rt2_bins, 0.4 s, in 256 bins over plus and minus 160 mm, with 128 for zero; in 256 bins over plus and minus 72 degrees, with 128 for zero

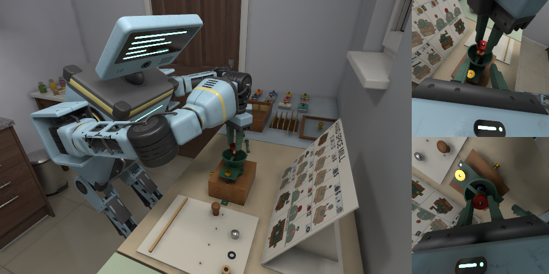R 508 4 183, 0 0 -100, -83 56 0, 33. L 489 77 187, 23 -83 -51, -96 -26 0, 44. Base. Camera 704 -645 577, -37 80 -48, 91 41 -3

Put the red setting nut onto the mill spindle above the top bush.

0 128 128 117 128 128 128 203 128 128 128 128 128 128 152 128 128 128
